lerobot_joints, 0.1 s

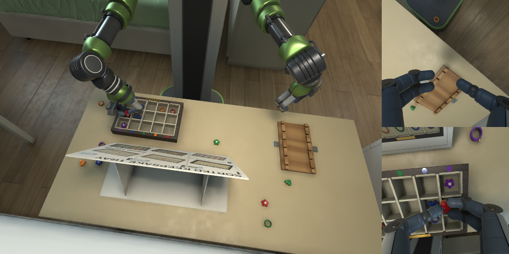R joints 9 -8 93 38 -90 80, 400 -207 52, 1 -3 -100, -2 -100 3, 7, tips 0 -13 130, 12 12 131, -12 11 131. L joints 19 -13 107 -40 -101 -82, 322 379 110, 0 0 -100, -54 84 0, 36, tips 0 27 130, 12 -26 131, -12 -26 131. Torso joints 761. Base. Camera 797 56 730, -48 -3 -88, -11 99 3
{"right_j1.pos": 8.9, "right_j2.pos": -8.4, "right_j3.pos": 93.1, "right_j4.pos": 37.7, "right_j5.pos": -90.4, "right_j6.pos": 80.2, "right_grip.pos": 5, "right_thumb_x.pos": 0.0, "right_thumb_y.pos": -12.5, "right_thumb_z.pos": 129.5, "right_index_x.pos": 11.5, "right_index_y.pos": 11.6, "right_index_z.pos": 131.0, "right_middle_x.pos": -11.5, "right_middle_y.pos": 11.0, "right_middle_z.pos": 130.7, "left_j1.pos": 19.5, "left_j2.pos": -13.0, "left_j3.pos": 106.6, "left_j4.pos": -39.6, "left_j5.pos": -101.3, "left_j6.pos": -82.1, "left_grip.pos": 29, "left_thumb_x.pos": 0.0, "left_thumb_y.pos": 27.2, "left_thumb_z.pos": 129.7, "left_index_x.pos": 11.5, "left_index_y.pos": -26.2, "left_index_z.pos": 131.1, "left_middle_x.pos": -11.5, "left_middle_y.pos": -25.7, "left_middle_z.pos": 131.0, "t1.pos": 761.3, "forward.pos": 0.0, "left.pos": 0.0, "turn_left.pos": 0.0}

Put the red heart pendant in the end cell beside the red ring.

{"right_j1.pos": 4.5, "right_j2.pos": -4.2, "right_j3.pos": 89.0, "right_j4.pos": 33.2, "right_j5.pos": -104.3, "right_j6.pos": 61.8, "right_grip.pos": 0, "right_thumb_x.pos": 0.0, "right_thumb_y.pos": -8.6, "right_thumb_z.pos": 127.2, "right_index_x.pos": 11.5, "right_index_y.pos": 8.5, "right_index_z.pos": 129.4, "right_middle_x.pos": -11.5, "right_middle_y.pos": 8.2, "right_middle_z.pos": 129.0, "left_j1.pos": 19.5, "left_j2.pos": -13.0, "left_j3.pos": 106.7, "left_j4.pos": -39.6, "left_j5.pos": -101.3, "left_j6.pos": -82.1, "left_grip.pos": 29, "left_thumb_x.pos": 0.0, "left_thumb_y.pos": 27.1, "left_thumb_z.pos": 129.7, "left_index_x.pos": 11.5, "left_index_y.pos": -26.3, "left_index_z.pos": 131.0, "left_middle_x.pos": -11.5, "left_middle_y.pos": -25.7, "left_middle_z.pos": 130.9, "t1.pos": 761.3, "forward.pos": 0.1, "left.pos": 0.0, "turn_left.pos": 0.0}
